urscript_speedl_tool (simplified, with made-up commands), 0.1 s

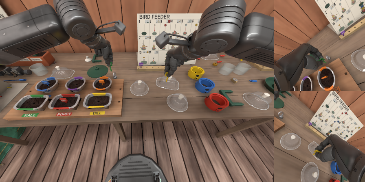R 140 257 313, 0 100 0, -5 0 100, 1, tips 15 37 124, 24 51 126, 6 53 125, -10 43 56, -22 42 51. L -132 255 383, 1 100 1, 2 1 -100, 1, tips 15 -39 124, 24 -55 125, 6 -55 125, -10 -42 56, -22 -42 51. Base. Camera 394, 1 77 63, 100 -1 0

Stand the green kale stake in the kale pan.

right: speedl(in_tool([0.241, -0.048, 0.002, 0.00, 0.00, 0.00]), a=5)
right: rq_move(255)
right: set_thumb([0.000, 0.000, 0.000])
right: set_index([0.000, 0.000, 0.000])
right: set_middle([0.000, 0.000, 0.000])
right: set_ring([0.000, 0.000, 0.000])
right: set_little([0.000, 0.000, 0.000])
left: speedl(in_tool([-0.217, 0.101, 0.000, 0.00, 0.00, 0.00]), a=5)
left: rq_move(255)
left: set_thumb([0.000, 0.000, 0.000])
left: set_index([0.000, 0.000, 0.000])
left: set_middle([0.000, 0.000, 0.000])
left: set_ring([0.000, 0.000, 0.000])
left: set_little([0.000, 0.000, 0.000])
set_base([0.000, 0.000, 0.00])
